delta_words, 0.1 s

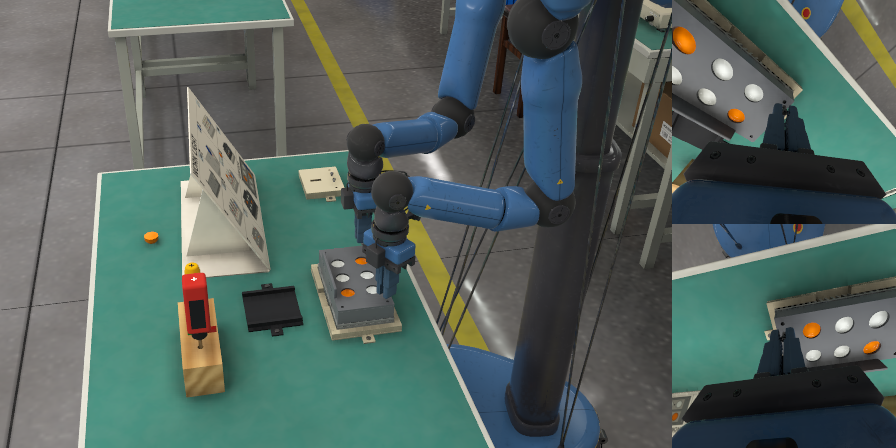R 67 990 1438, 0 100 0, 20 0 -98, 8. L 109 991 1253, 0 100 1, 67 0 -74, 8. Base. Camera 1089, 1 56 83, 100 -1 0

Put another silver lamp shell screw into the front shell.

R right 2 away 1 close 8 L right 0 close 7 B500500500
